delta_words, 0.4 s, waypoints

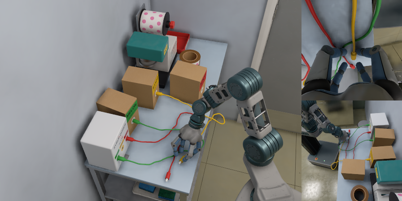R 87 1277 775, -32 87 -39, 16 -35 -92, 45, tips 0 -32 157, 32 0 157, 0 32 157, -32 0 157. Camera 2089, -4 75 66, 100 5 0

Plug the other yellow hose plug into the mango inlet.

R right 4 up 28 near 2 tipnear 3 tipleft 3 close 14t500508498i489500497m500489497r511500497
